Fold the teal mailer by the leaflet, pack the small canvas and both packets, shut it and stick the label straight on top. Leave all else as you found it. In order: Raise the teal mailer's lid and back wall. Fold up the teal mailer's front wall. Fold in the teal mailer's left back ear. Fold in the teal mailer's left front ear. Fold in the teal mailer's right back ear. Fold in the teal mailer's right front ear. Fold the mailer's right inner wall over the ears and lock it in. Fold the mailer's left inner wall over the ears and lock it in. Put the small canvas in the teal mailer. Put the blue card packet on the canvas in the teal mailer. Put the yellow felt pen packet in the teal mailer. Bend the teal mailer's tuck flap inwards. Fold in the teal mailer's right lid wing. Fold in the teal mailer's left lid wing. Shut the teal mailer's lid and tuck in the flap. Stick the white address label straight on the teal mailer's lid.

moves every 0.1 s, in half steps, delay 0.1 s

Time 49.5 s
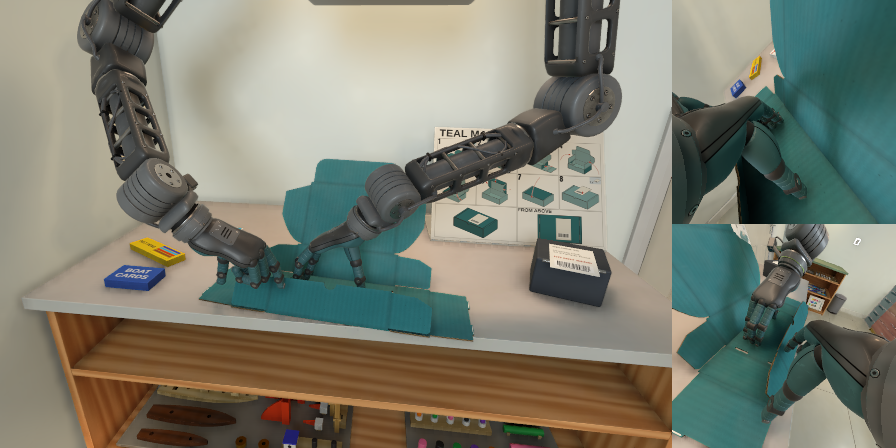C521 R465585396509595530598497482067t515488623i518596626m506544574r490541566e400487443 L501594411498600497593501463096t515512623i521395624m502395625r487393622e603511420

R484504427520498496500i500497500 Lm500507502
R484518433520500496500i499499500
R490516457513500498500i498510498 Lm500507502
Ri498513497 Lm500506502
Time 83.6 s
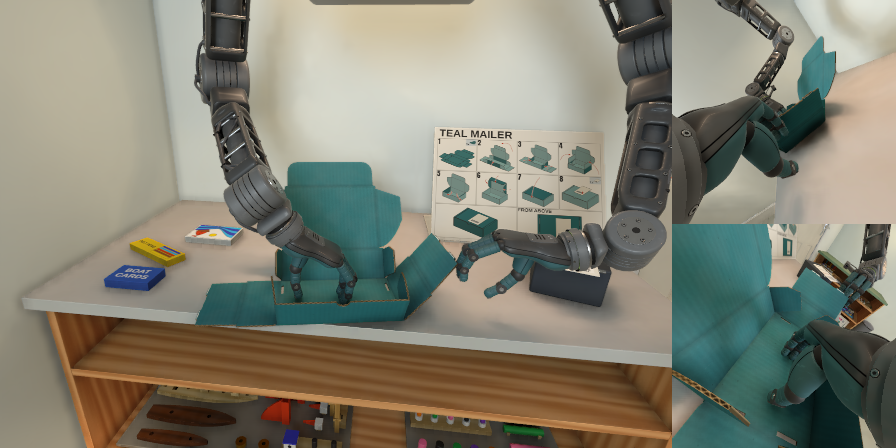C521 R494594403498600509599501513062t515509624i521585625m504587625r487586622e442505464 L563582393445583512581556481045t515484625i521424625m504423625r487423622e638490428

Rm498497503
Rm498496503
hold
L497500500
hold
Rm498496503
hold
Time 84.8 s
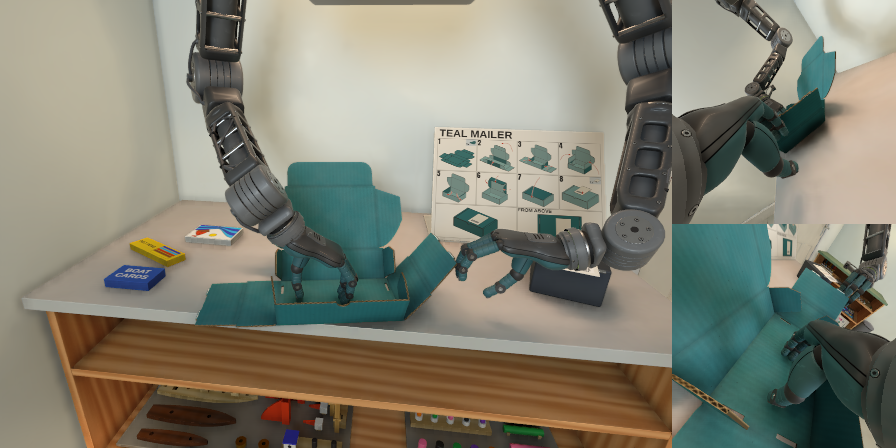C521 R495594403497600509599501513061t515509624i521585625m504585625r487586622e438505462 L563582393445583512581556481045t515484625i521424625m504423625r488423622e638490428

Rm499498503e435494443
Re442492441
R485524502m499499503e449490439
Rm499500503e455490436
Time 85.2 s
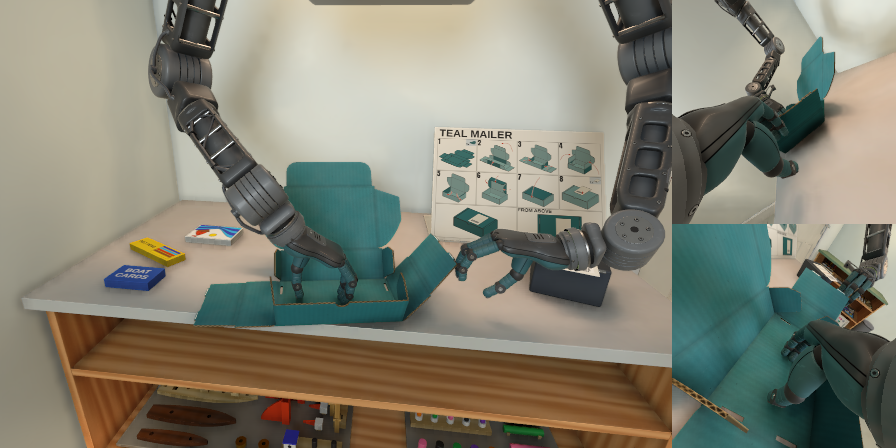C521 R495594403497600509599502513060t515509624i521585625m504583625r487586622e424502452 L563582393445583512581556481045t515484625i521424625m504423625r488423622e638490428

Re460488436
Rm499501503e466488436
Re472488435
Rm499502503e477488435
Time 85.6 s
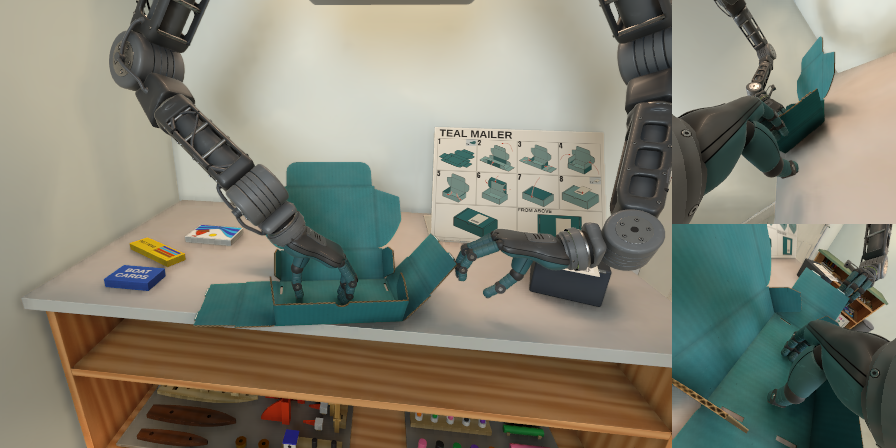C521 R495594403497600508599502513060t515509624i521585625m504583625r487586622e414499440 L563582393445583512581556481045t515484625i521424625m504423625r488423622e638490428

R486524504e482486436
Rm499502503e486486434
Rm499503503e490488435
Re495488437
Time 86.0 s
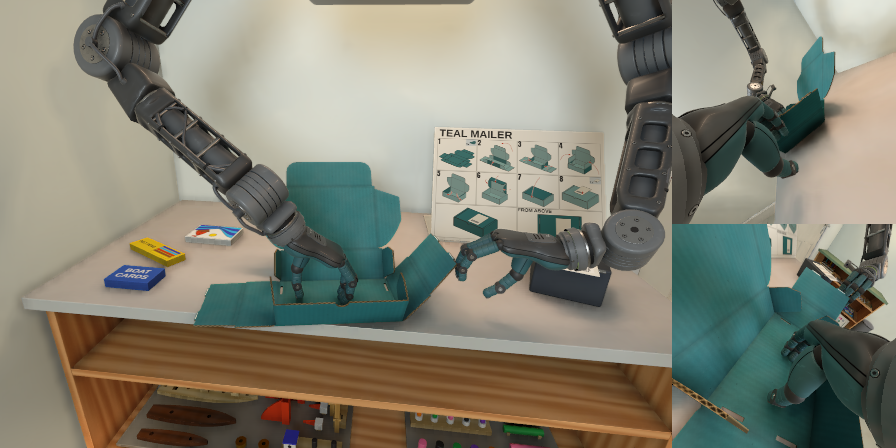C521 R495594403497600508599502513060t515509624i521585625m504583625r487586622e408495427 L562582393445583512581556481045t515484625i521424625m504423625r488423622e638490428

Rm500504504e497486436
Re503486436
Rm500504504e506486436
R485524505m499505504e510486437
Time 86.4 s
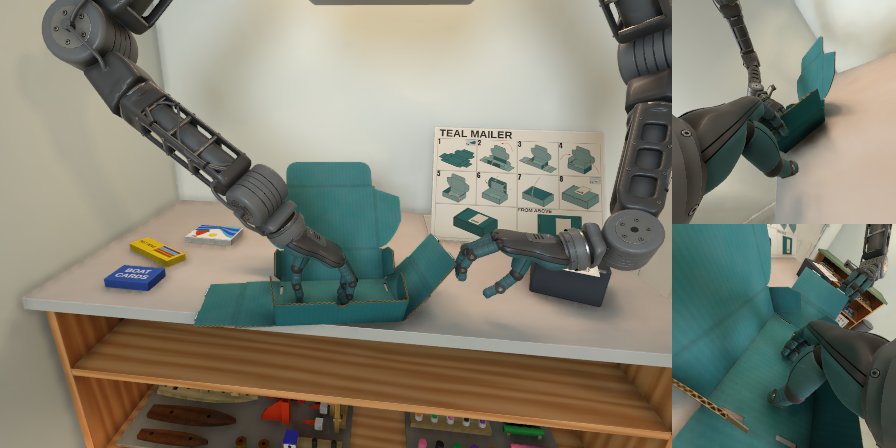C521 R495594402497600508599502512061t515509624i521585625m504584625r487586622e405491414 L562582393445583512581556481045t515484625i521424625m504423625r488423622e638490428

Re513486437
Re517486438
Rm500505503e522488439
Re525488442 L500500500
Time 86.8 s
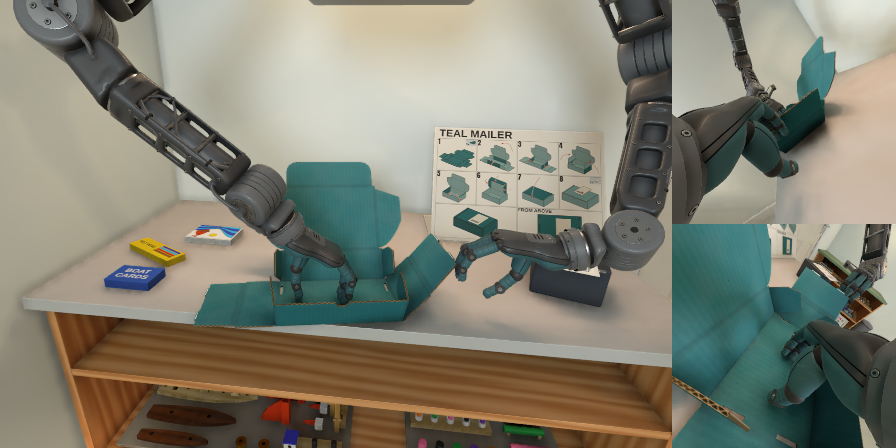C521 R494594402497600508599502512061t515509624i521585625m504585625r487586622e406486402 L562582393445583512581556481045t515484625i521424625m504423625r488423622e638490428

Re528488444
Rt500497500i500502500m500507503r500502500e531490450
R488510508502496507500t500485500i500514500m499521502r500513500
R488494508497492503500t500481499i500520499m499526501r500517500
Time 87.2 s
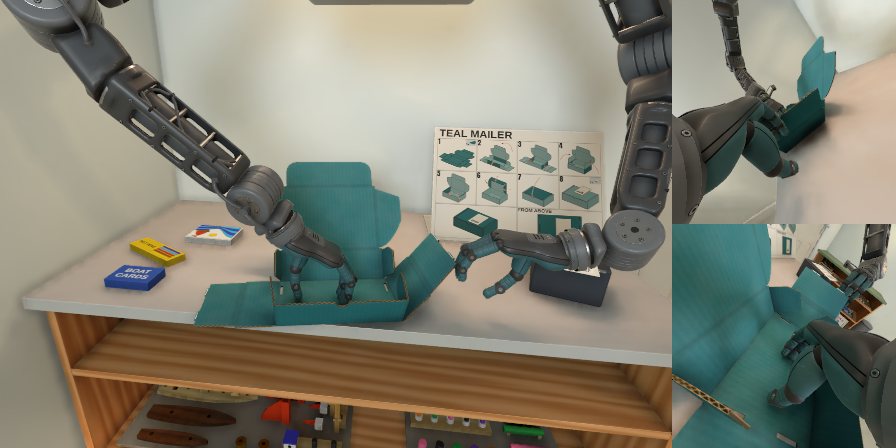C521 R494594402497600508599502513064t515507625i521586625m504586625r487587622e409481391 L562582392445583512581556481045t515484625i521424625m504423625r488423622e638490428

R492474509490490496500t500483498m500530498
R499456507484486488500m500518496r500508500
R493448508479482482500t500497499m501500499r500505500
R488450508474476475500m500492501
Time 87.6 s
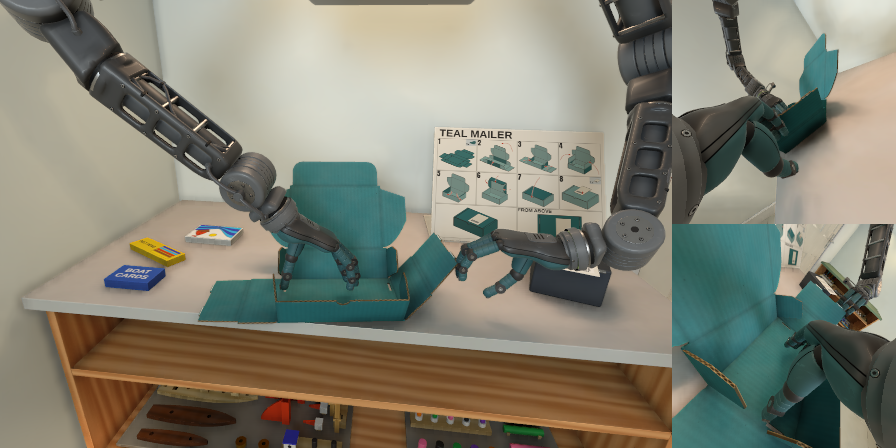C521 R493587403503600499598497521096t515488623i521605624m503617624r487604622e405478392 L562581393445583512581556481045t515484625i521424625m504423625r488423622e638490428

R484452510470472468500m500490501
R482454511465470464500
R479458511462466459500
R478462513459464456500e478472510
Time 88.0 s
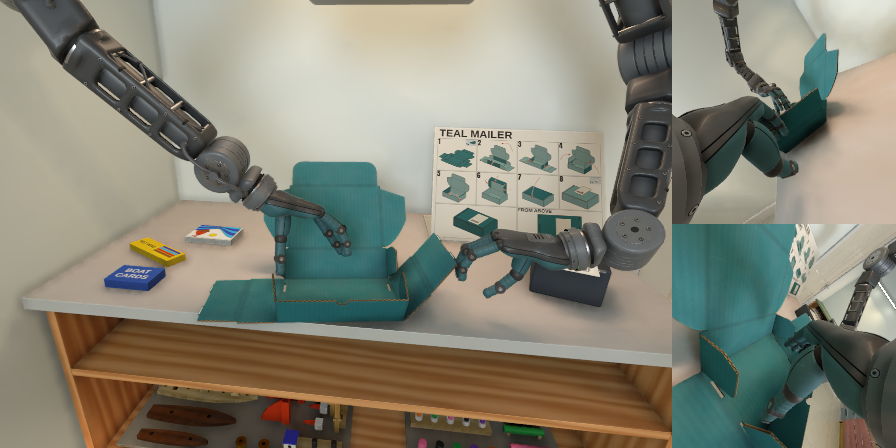C521 R490577404528594479589482542096t515488623i521605624m504607625r487606622e397469394 L562581392445583512581556481045t515484625i521424625m504423625r488423622e638490428

R477470511457462455500e478486526
R476480516458462457500e484500531
R477494514456462456500e496516526
R477506511454462452500e503534530
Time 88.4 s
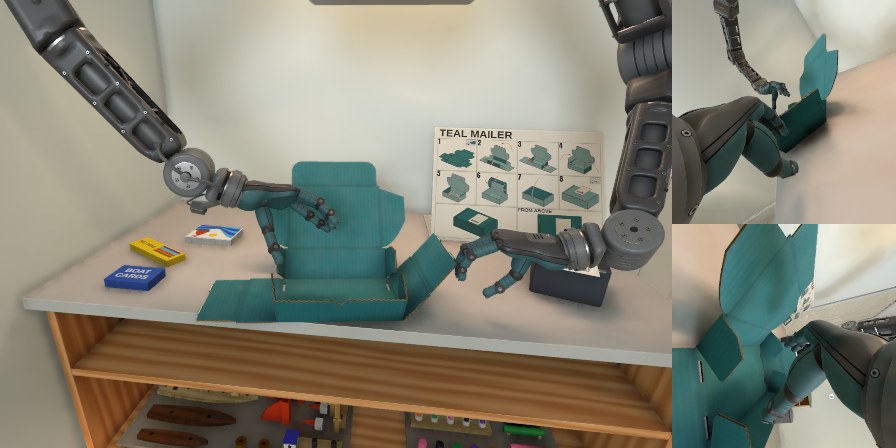C521 R487570407563570466566475571096t515488623i521605624m504606625r487606622e393466398 L562581393445583512581556481045t515484625i521424625m504423625r488423622e638490428

R474518512454460452500e511550539
R472524513454460452500e519560538
R475526513459464456500e531556519
R482524511465470464500
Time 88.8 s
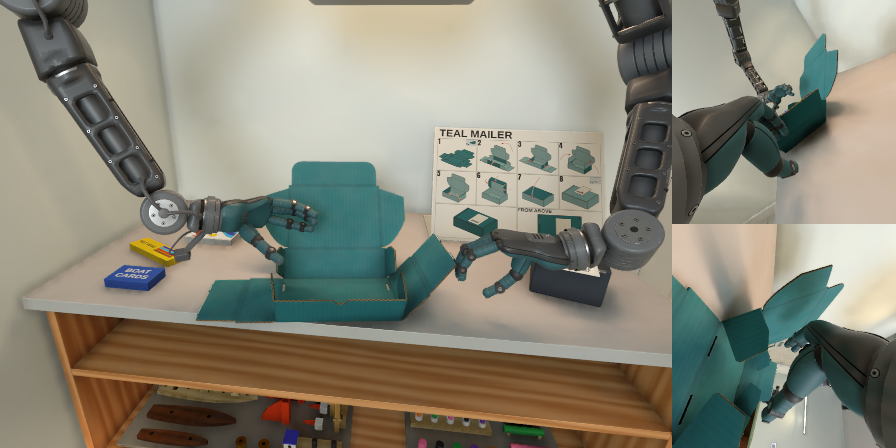C521 R482573409590532471535485592096t515488623i521605624m504606625r487606622e395475405 L562582393445583512581556481045t515484625i521424625m504423625r488423622e638490428

R490514505477482477500
R496506502489492491500
hold
R501500498500500500500
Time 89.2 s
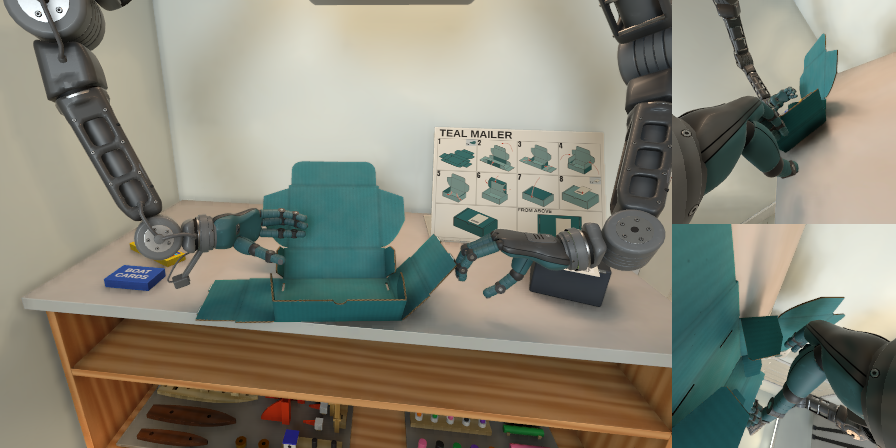C521 R480574411597516479522494597096t515488623i521605624m504606625r487606622e400482405 L562582393445583512581556481045t515484625i521424625m504423625r488423622e638490428

R501500498
hold
hold
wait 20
R496500489500484500500 L501502508500496500500
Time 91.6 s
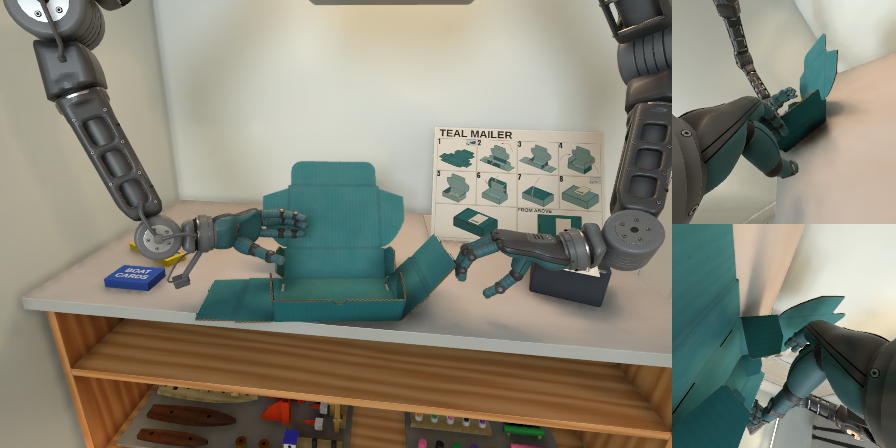C521 R481574411596516479522494597096t515488623i521605624m504606625r487606622e400482405 L562582393445583512581556481045t515484625i521424625m504423625r488423622e638490428

R494502479500466500500 L501502520501492498500
R497504470499462502500e530508457 L503502527501490498500
R497506476500468500500e529510467 L503502530500488500500
R498508487500480500500e523512480 L501504535500486500500
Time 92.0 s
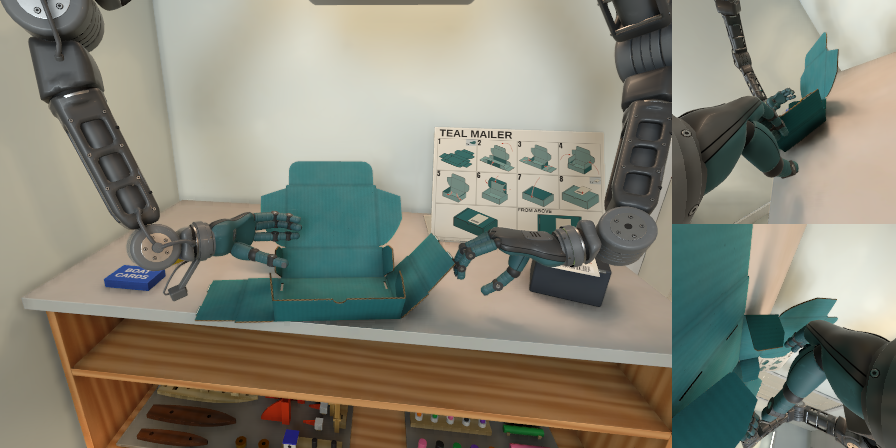C521 R480575408599516496505494600096t515488623i521605624m504606625r487606622e404482398 L563582396445583510582556485045t515484625i521424625m504423625r488423622e639488432

R500512494 L500504537500484500500
R500514500 L502504537500484500500
R500512503t500511501i500495501m500493500r500495500 L504504538500484500500
R500510500t500517501i500488501m500487500r500488500 L504504535500486500500
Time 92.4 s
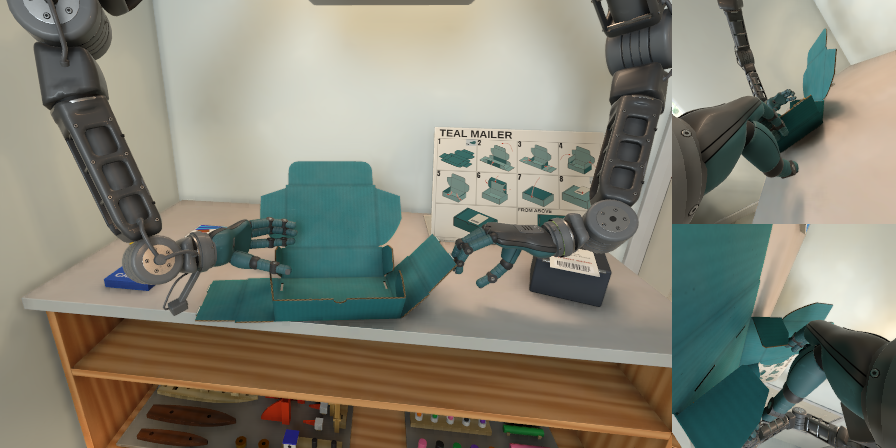C521 R480577407599515505496494600096t515488623i521605624m504606625r487606622e408485396 L563583403444583504583556494045t515484625i521424625m504423625r488423622e638486440

R501508498502500501500t500516501i500486500m500487500 L501502533499488502500
R500506497t500513500i500489500m500487500r500489500 L502502525500490500500
R500504497503500500500t500506500i501489500m500488500r500489500 L501502520500490500500
Rt500505500i501494500m500495500r500490500 L501502511
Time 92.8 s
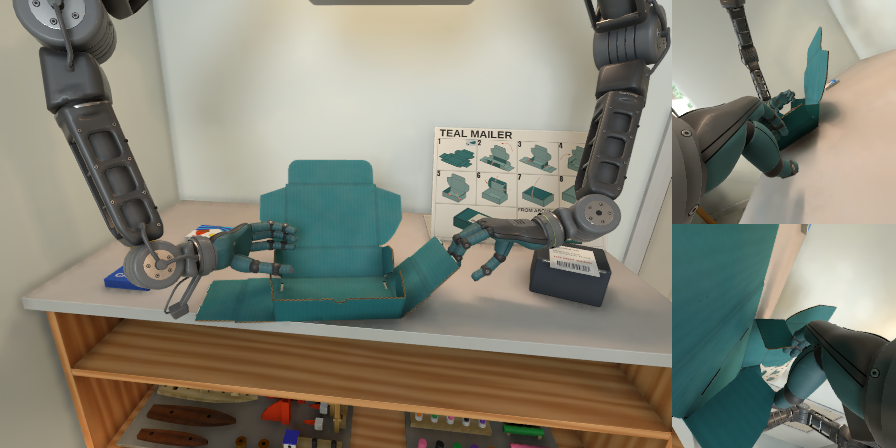C521 R480578406599516505496493600071t515505624i520591625m504592625r487594622e410486396 L563583409444583499583556501045t515484625i521424625m504423625r488423622e637483447

R501502498i501495500m500495500r500496500
R501502498500500500500t500508500m500499500r500497500
Rt501517499i501493500m500496500
R501504498t501521497i501490499m500494499
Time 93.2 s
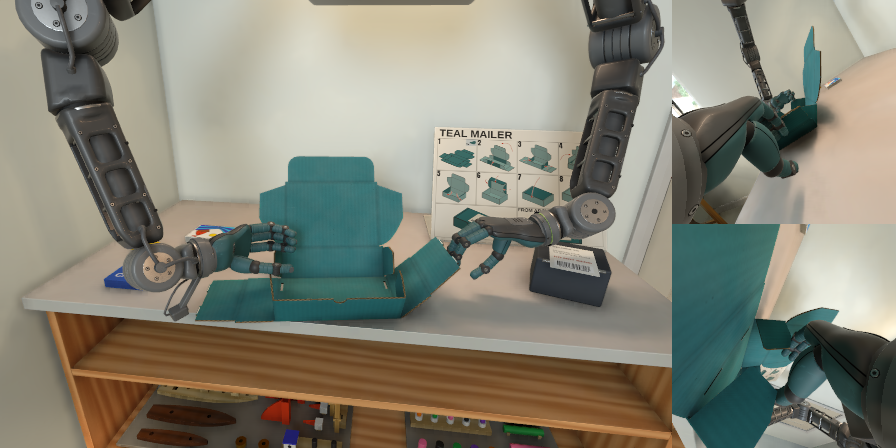C521 R480579406599516506495491600058t515511624i520584625m504584625r487585622e410486396 L564583411444583497583556503045t515484625i521424625m504423625r488423622e636483449

R500504497501500498500t501511499i501492500
Rt499487501i501505500m500501500
R500502500502502501500t499482502i501509501m500504501
R500502500t500484501i501510500
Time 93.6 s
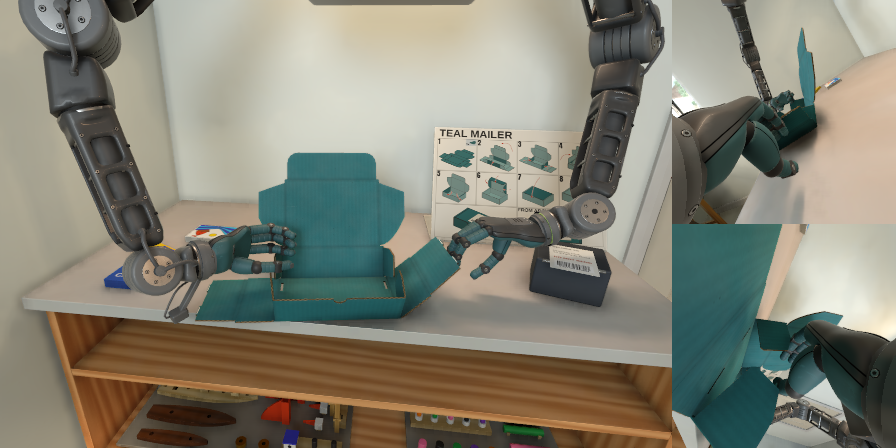C521 R480579405599515506495490599037t515525623i520577625m504579624r487584622e411487395 L564583411444583498583556503045t515484625i521424625m504423625r488423622e636483449

R500504497500500500500t501490500i502506500
R501504498t502493500
Rt503494500
Ri502500500
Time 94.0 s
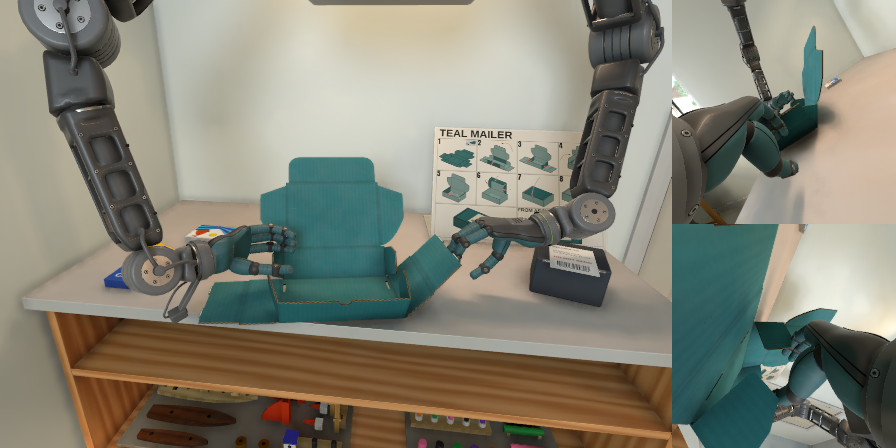C521 R479579405599516506496490599060t513509624i520586625m504583625r487584622e411487395 L563583411444583498583556503045t515484625i521424625m504423625r488423622e636483449

R500500500500500500500t503499500i502499500
Ri502498501
Rt501501500i502498501
Rt500502500i501497500
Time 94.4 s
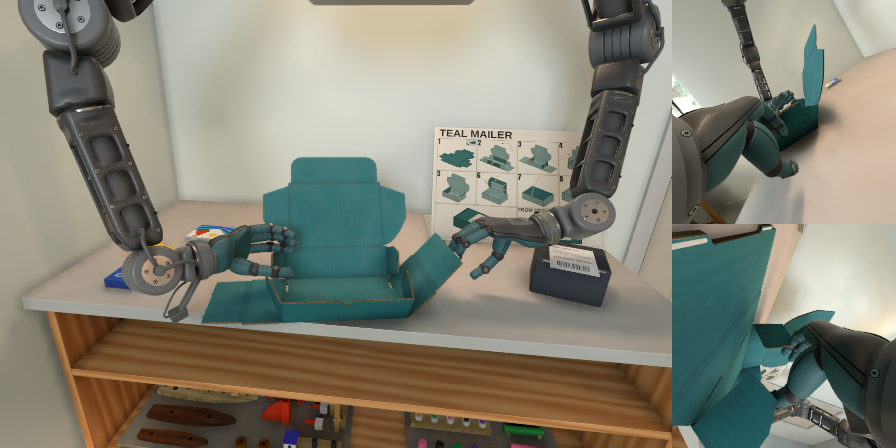C521 R479579405598516506496489599063t516507624i521586625m504583625r487584622e411487395 L563583411444583498583556503045t515484625i521424625m504423625r488423622e636483449

Rt500503500i501497500
Rt499503500
R501504498
R503506497
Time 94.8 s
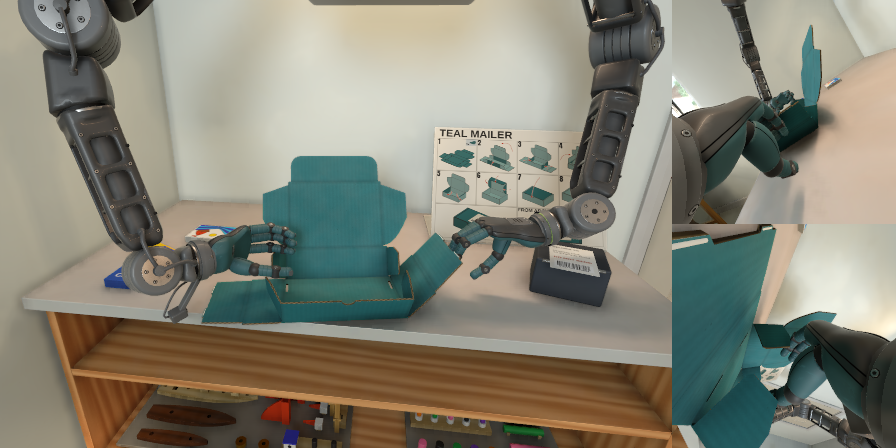C521 R479579405598516506496489599059t516509624i522583626m504583625r487584622e411487395 L563583411444583498583556503045t515484625i521424625m504423625r488423622e636483449

Ri500499500
R501504498498502499500
hold
R502504501498500499500i501500500
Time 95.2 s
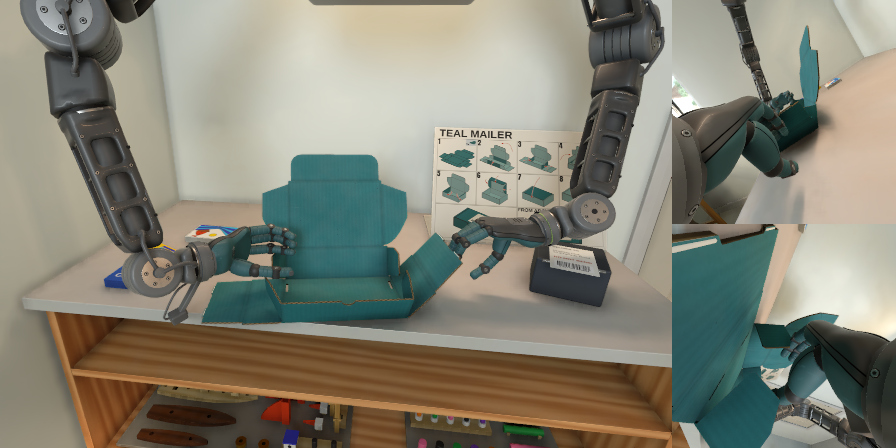C521 R480579405599516506496489599057t515510624i521582626m504583625r487584622e412488395 L563583411444583498583556503045t515484625i521424625m504423625r488423622e636483449

hold
R502500501i502501500
R502486501
R502472501
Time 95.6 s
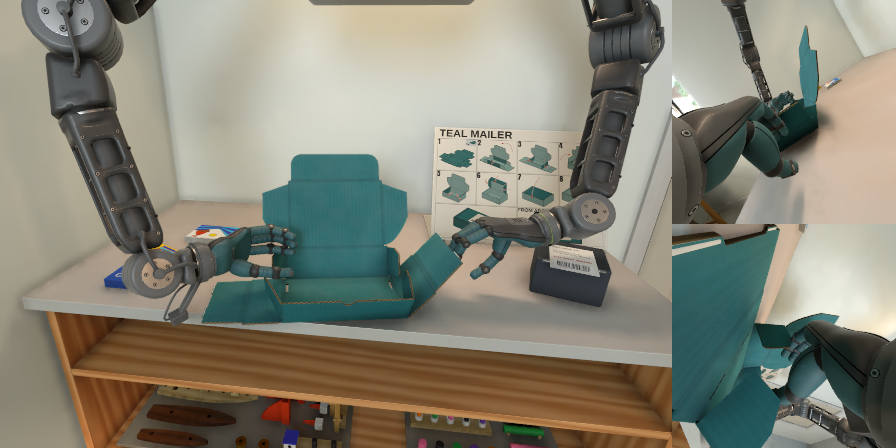C521 R480579405599516506496489599057t515510624i520582626m504583625r487584622e412488395 L563583411444583498583556503045t515484625i521424625m504423625r488423622e636483449

R506472500496498499500
R510482498494496498500i499500500
R513490498493494499500
R511492499494492500500
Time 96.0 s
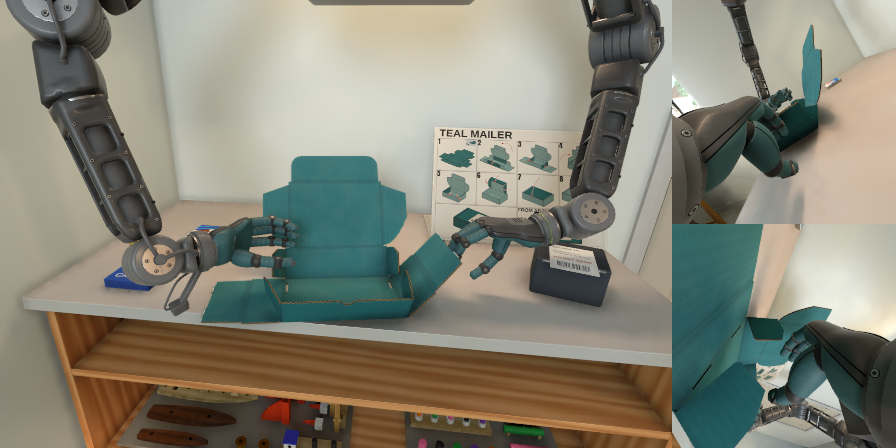C521 R481575405599515507494492599057t515510624i522583626m504583625r487584622e408484395 L563583411444583498583556503045t515484625i521424625m504423625r488423622e636483449

hold
R503498497498498499500
R500500500
hold
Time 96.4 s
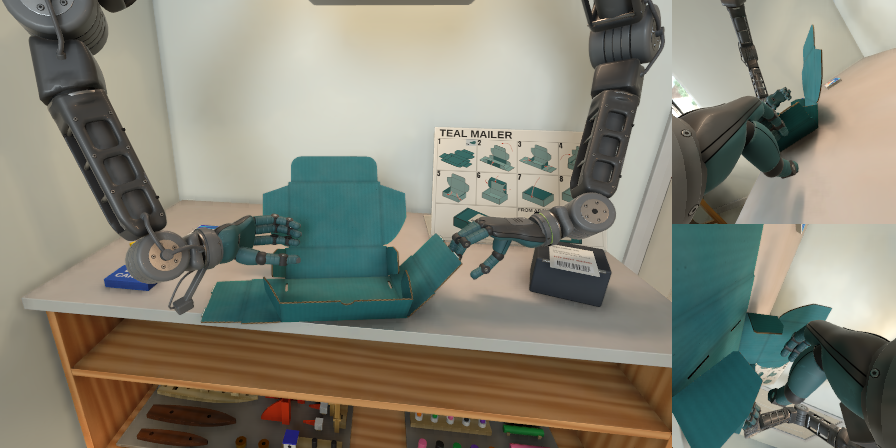C521 R482574404598515510491494599057t515510624i521583626m504583625r487584622e408483393 L564583411444583498583556503045t515484625i521424625m504423625r488423622e636483449

Ri500501500
Rt500493501i500509499m500504500r500501500
Rt499479499i500525494m500515498r500510499
Rt500464491i500536488m500533491r500524495
Rt500463483i500534485m500540484r500535489
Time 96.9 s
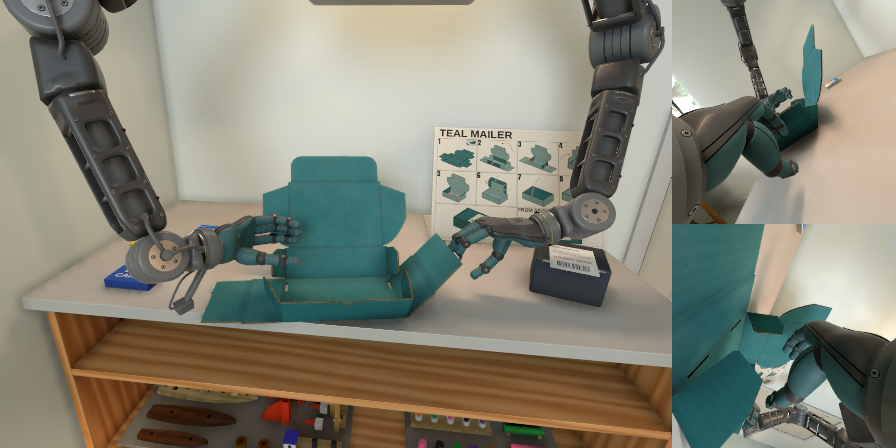C521 R482574404598515510491494599083t515497625i521599623m504592624r487589622e408483394 L564583411444583498583556503045t515484625i521424625m504423625r488423622e636483449

Rt501474484m500529487r501533487
Rt499487490i500512492
Rt500494495m500507496r500511493
Rt500498497r500506495
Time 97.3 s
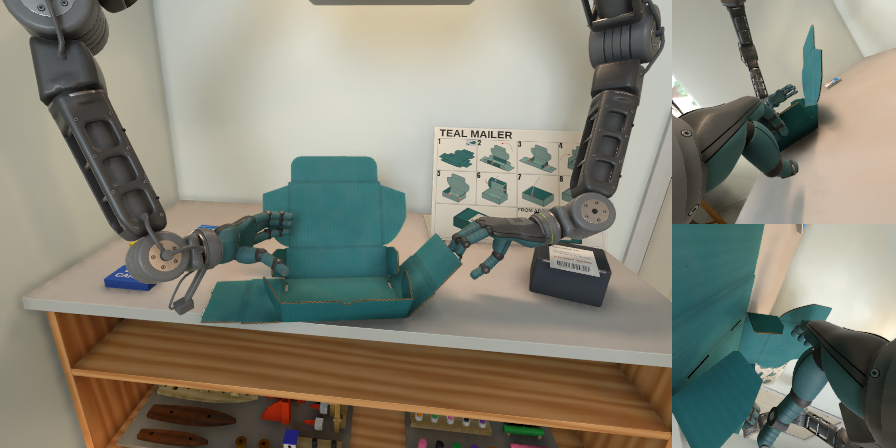C521 R482574404598515510491494599096t515465608i521628609m504627610r488626609e408483394 L564583411444583498583556503045t515484625i521424625m504423625r488423622e636483449

Rt500500499i499500500m500502499r500503497
R498502499499496492500i500499500
R500506497500494484500
R501508496500492482500
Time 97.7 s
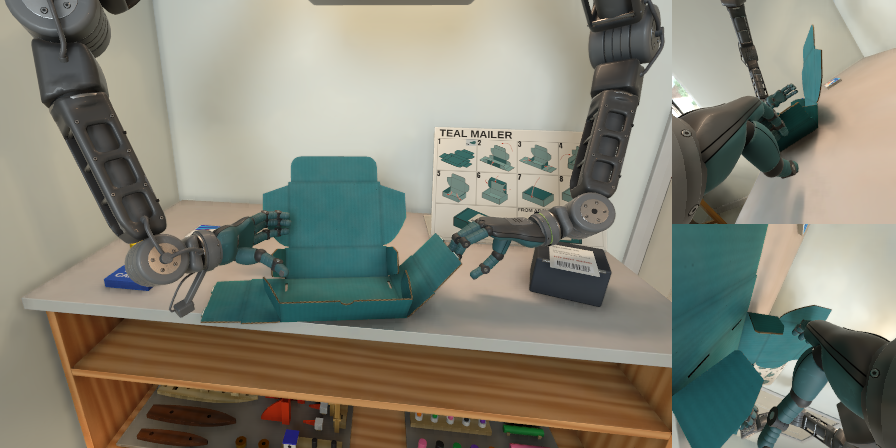C521 R482574404599511512489495599096t515464607i521629608m503630609r488630605e409484393 L563583411444583498583556503045t515484625i521424625m504423625r488423622e636483449

R500510497499494486500
R497514497499496492500
R498518499
R504518498
